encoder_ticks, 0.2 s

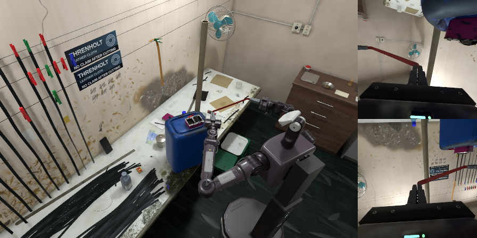R joints 16 39 14 130 -52 -15 71, 544 -182 589, 82 57 0, -57 82 1, 2. L joints 3 80 4 132 -12 -7 88, 543 181 590, 82 -57 0, 57 82 0, 2. Torso joints 699. Base. Camera -411 983 1706, 63 -35 -69, -47 -88 1
2225,2488,2212,3526,1455,1878,2859,2,2086,2963,2094,3549,1915,1965,3047,2,699,0,0,2048

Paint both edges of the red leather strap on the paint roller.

2225,2487,2212,3527,1458,1874,2858,0,2083,2960,2095,3548,1918,1963,3044,0,699,-7,60,2040
